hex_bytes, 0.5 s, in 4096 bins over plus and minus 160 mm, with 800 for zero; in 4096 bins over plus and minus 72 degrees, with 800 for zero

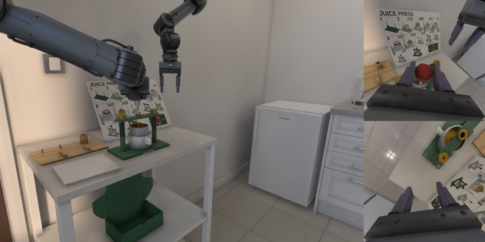R -52 96 984, 0 100 0, -100 0 -10, 60. L -166 102 814, -11 43 90, 99 0 13, 45. Base. Camera 334, 0 24 97, 100 -1 0

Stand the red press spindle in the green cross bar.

8008008008008008005C1861800922800800800A0C800800800
